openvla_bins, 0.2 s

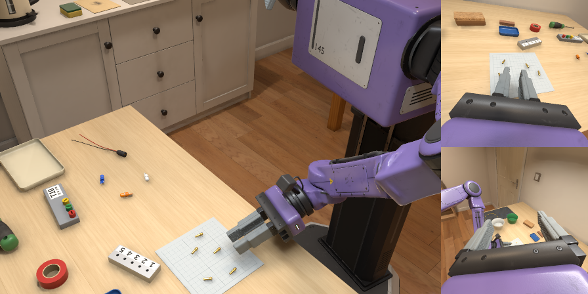R 36 -262 731, 3 76 -65, -95 -17 -24, 94. L 33 180 835, -84 54 -2, -38 -56 74, 22. Camera 697, 0 -79 -61

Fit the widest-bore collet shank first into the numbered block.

128 128 128 128 128 128 255 115 144 115 130 149 139 60
